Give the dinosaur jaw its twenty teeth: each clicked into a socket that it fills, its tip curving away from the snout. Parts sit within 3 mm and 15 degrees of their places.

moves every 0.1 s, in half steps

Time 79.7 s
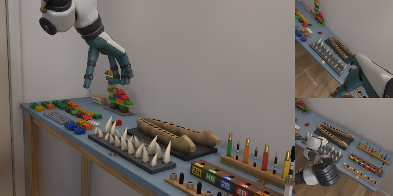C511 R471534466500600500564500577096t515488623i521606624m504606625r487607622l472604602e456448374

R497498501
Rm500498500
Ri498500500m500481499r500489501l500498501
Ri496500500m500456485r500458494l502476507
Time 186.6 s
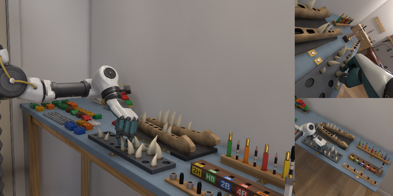C511 R484588500491598481579495439003t515533625i516557625m506544573r490540566l479539559e398541485

Rt501512496i502489496l501500497
R497494501t501513496m500500497r500500497
R497478501t501510497i501491497m500500497r500500497l501501498
R501458503498498499500t501506498i501494498m500500497l500500498
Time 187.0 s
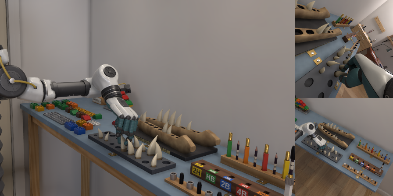C511 R484586500491598481579495439002t514534624i516557625m506544569r490540562l479540555e398541485

R505436513498488499500t501505499i500495499m500500497r500500497l500500498
R512424525500474500500m500500497l500501498
R524428543500450500500i501495499r499501498l500501499
R535442552500430500500m500500499
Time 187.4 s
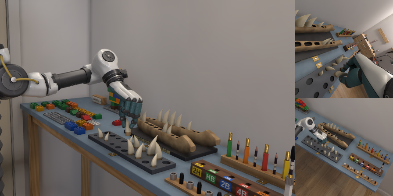C511 R488573506496598479592495460003t514533624i516557626m507544566r490541559l479540553e399540484

R540460556500420500500
R543472551501418498500t502507498i501494498r500501500
R543486546501420498500t502508498i501493498r500501499
R546492543501420498500t502510497i501492497m500501498r500501498l500501499
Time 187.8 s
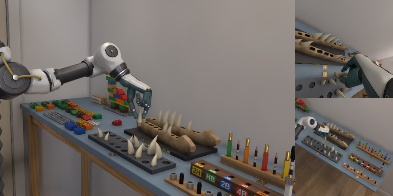C511 R497568516508598479599495514002t515533624i516557626m507544566r490542559l479540553e402539480

R550500544503422499500t501511497i501491497
R556504543503424499500i501489496m500501498r500501498l500501498
R559510542503434499500t502512496i502489496m500500498
R560516540501448498500
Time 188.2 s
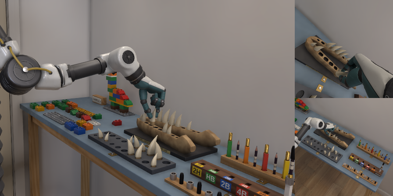C511 R509570524516598486580495560002t515534624i516557626m507545564r490542557l478542551e411534478

R546516531501468498500r500501499
R528514519503484499500
R510512510
R502508504t501508498i501493498
